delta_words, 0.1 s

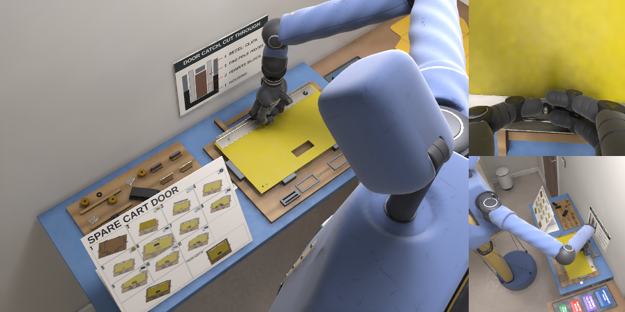R 129 1379 1150, 1 100 0, -79 0 -61, 5, tips 0 -17 158, 15 7 159, -15 15 160. Base. Camera 1402, 0 81 58, 100 -1 0

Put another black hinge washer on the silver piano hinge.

R down 1 tipaway 0 close 5t500503499i500500500m500496499 B500500500
